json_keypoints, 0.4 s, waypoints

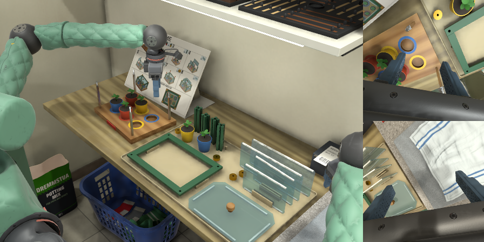R 679 -558 247, 31 14 -94, -27 -94 -23, 110. L 737 255 188, 0 0 -100, -66 -75 0, 63. Base. Camera -43 -835 920, 53 64 -55, 77 -64 0
{"right": {"points": [641.4, -575.8, 359.5, 696.4, -497.7, 262.1, 661.7, -619.2, 231.7]}, "left": {"points": [737.9, 255.1, 308.2, 710.0, 223.4, 188.4, 764.8, 286.1, 188.0]}, "base": [0.0, 0.0, 0.000]}

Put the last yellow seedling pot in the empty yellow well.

{"right": {"points": [641.3, -575.9, 359.4, 696.3, -497.8, 262.0, 661.7, -619.4, 231.6]}, "left": {"points": [754.6, 200.0, 313.2, 715.7, 183.4, 193.4, 792.1, 216.4, 193.0]}}
